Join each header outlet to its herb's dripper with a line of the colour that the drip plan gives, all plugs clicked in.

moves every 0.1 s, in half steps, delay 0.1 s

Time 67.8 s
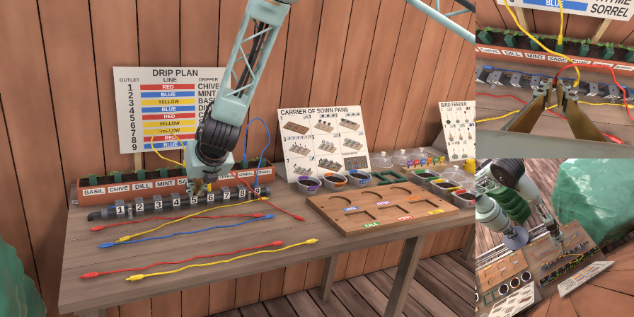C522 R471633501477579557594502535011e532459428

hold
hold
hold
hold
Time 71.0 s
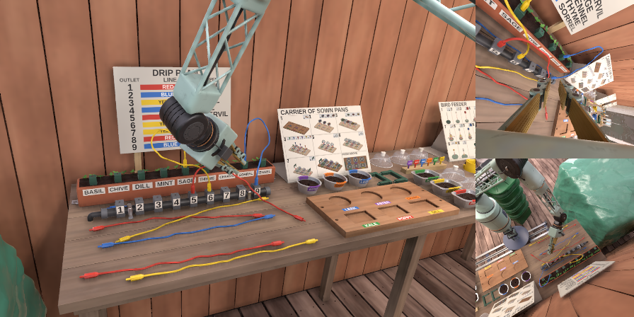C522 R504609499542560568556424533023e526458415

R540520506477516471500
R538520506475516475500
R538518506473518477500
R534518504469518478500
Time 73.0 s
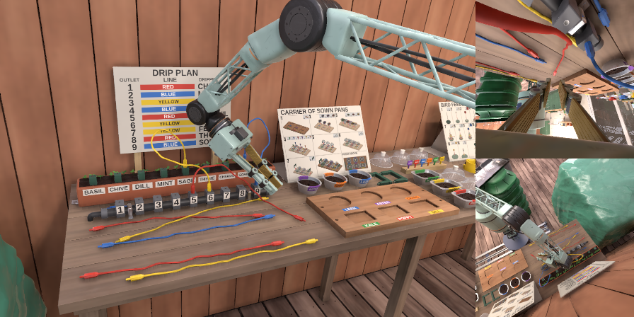C522 R534628503570560461556487582023e542506469

R528542503486506503500
R516526503494504500500
hold
R500500500
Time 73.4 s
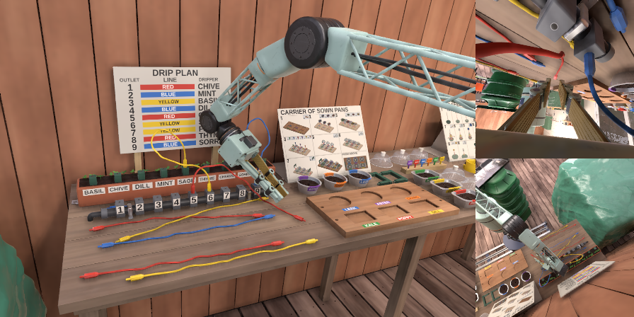C522 R540635503566557450560500580023e547515476

hold
R504502498502500502500
R521504487504502506500
R537506474508504510500
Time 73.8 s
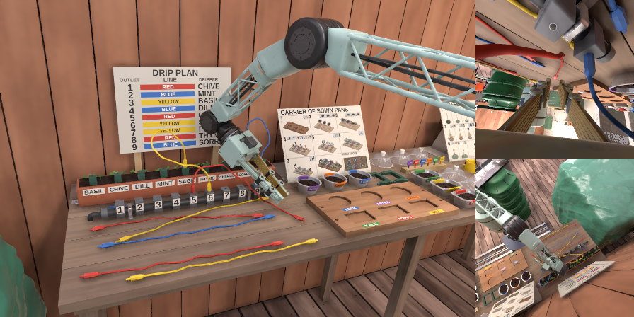C522 R540636503565557451560500580023e547514476

R550510466513506515500
R550514464517508519500
R540524470513508517500
R527532481508506510500
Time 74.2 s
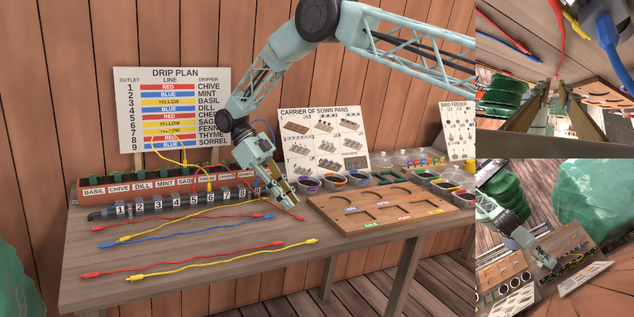C522 R549638497558566453563500578023e552496475

R512534491504502506500
R506524494
R502512498
hold
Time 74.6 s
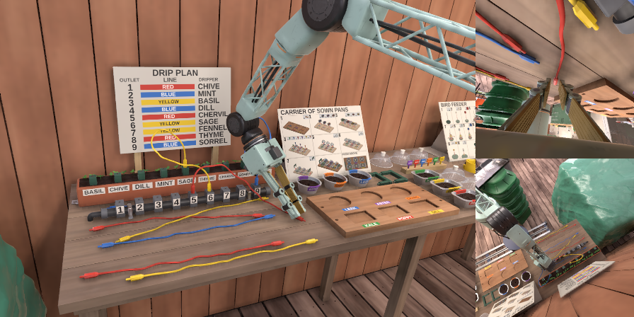C522 R553644494554570454565500576023e555493476

hold
R500500498500500500476
R500500500
hold
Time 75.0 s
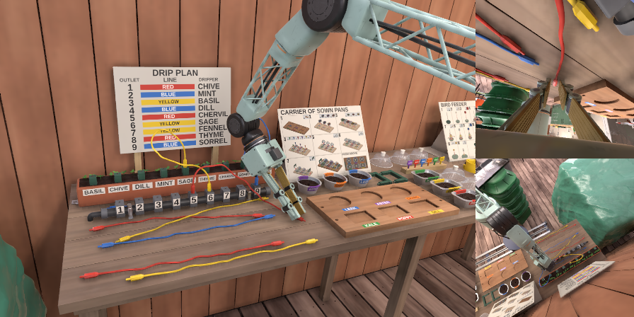C522 R554645494554571454565500576023e555493476

hold
hold
hold
hold
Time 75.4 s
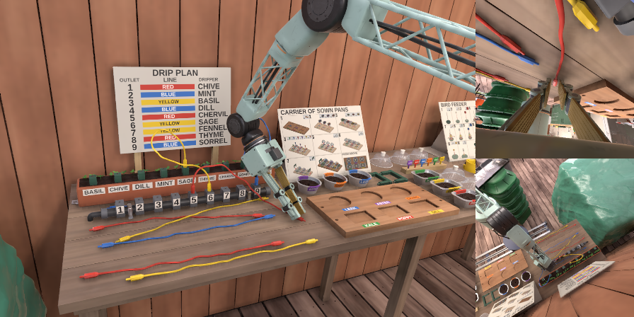C522 R554645494554571454565500576016e555493476

hold
hold
hold
R492476504502500500500
R484452509506500498500
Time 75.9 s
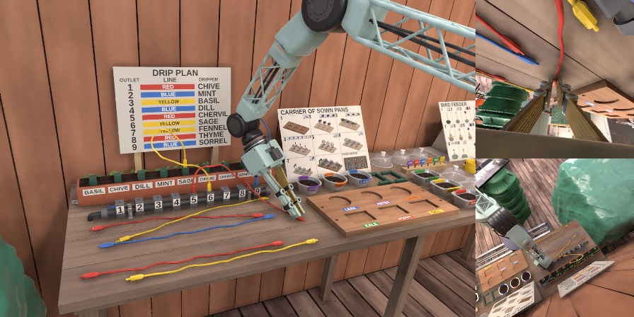C522 R554645494554571454565500576011e555493476

R477444515516496495500
R477454515527492489500
R477464513533490484500
R479472511537488484500
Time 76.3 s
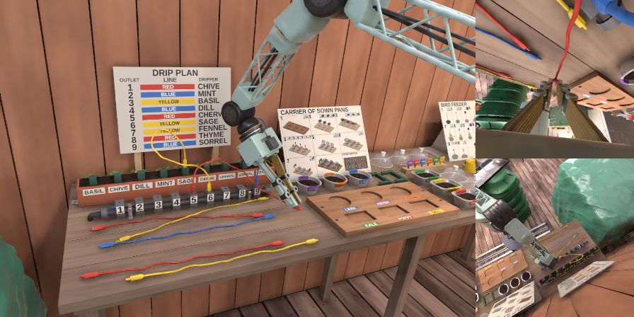C522 R550635497557573462564490577011e553484471

R481478511537488484500
R481478511537488486500
R477478511537488490500
R477480511538488492500
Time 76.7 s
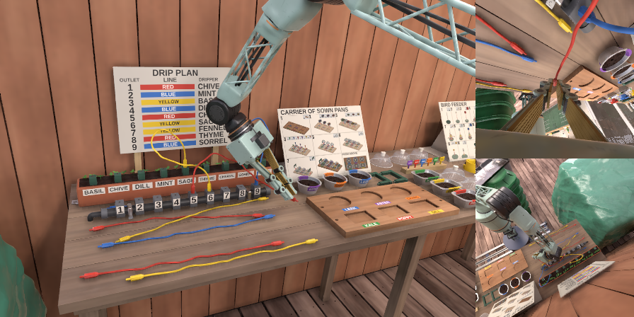C522 R545630499566574485556465575011e545477459

R477480513538488494500
R475480513540488496500
R475482513538486498500
R473480513538486502500
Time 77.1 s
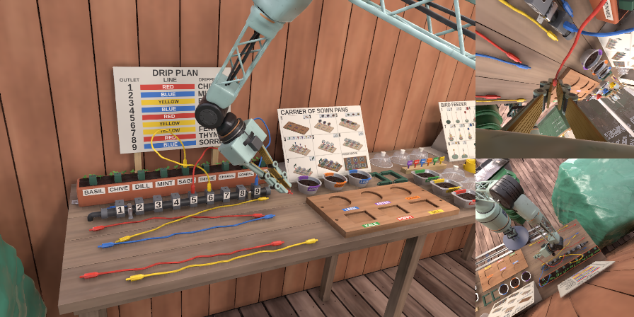C522 R541626501569572510549444566011e539471448

R471480515538486506500
R469478515538486508500
R469480515538486510500
R467478514535488514500
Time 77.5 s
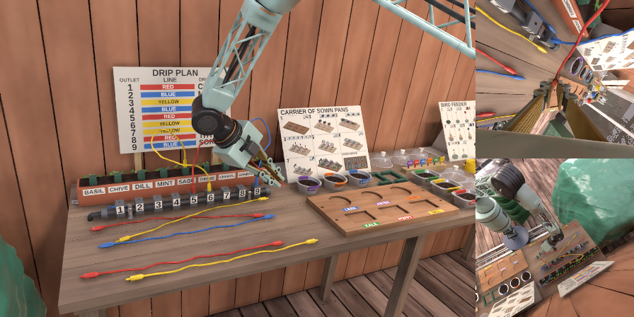C522 R535622504565568534546429553011e534466438

R467478514533488518500
R467478516531486522500
R465478516529486525500
R465476516525488527500
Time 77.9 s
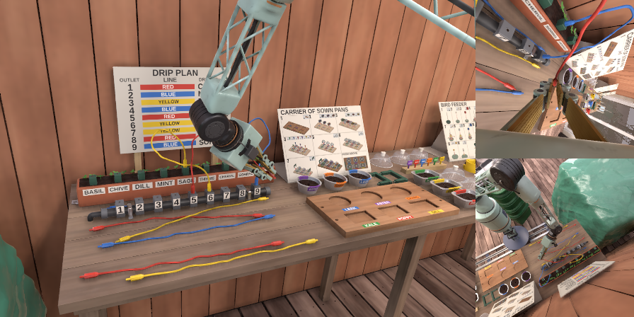C522 R528617508553564555551424539011e533460430

R465476516523490531500
R465476516518490533500
R463478516516490535500
R463480518512492537500
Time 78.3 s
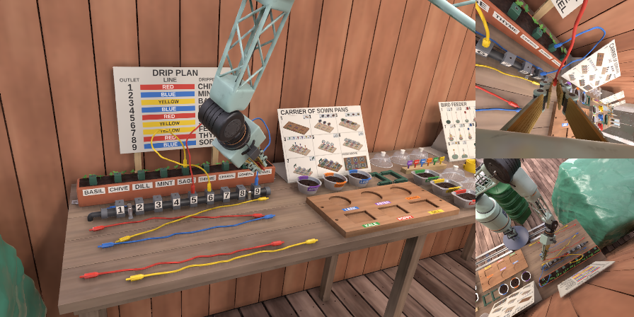C522 R521612511535563569565431531011e536452426

R463484520508494538500
R463486522506496538500
R463490526504496538500
R465496528500498540500
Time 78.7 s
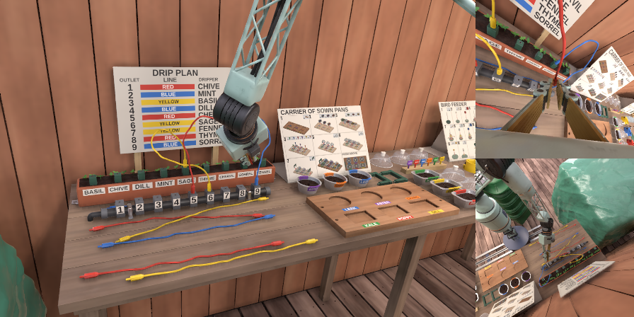C522 R513609515515564575580448529011e541446426

R466506530496498540500
R468512532494500540500
R472518535492500540500
R474522539490502540500
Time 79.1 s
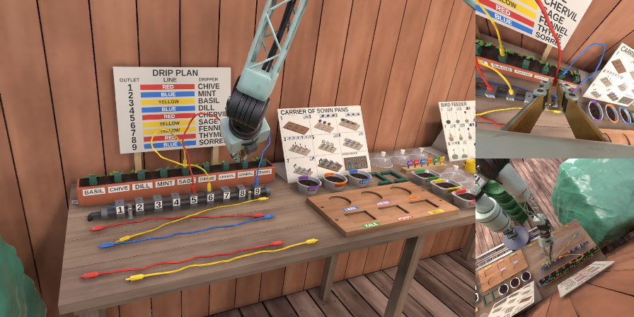C522 R506609521498567574591471529011e546444432

R474522549490502536500
R471520561490502532500
R473514561493500520500
R479506553498500510500
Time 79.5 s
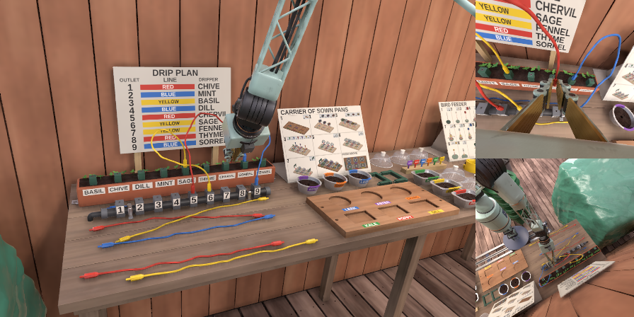C522 R500614530484569570596496526011e550447441

R488500531
R497498514
hold
hold
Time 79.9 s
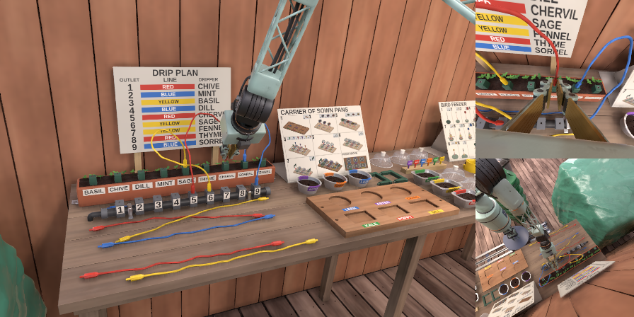C522 R497615537481570569597500526011e552449445

hold
hold
hold
R500508498502500502500
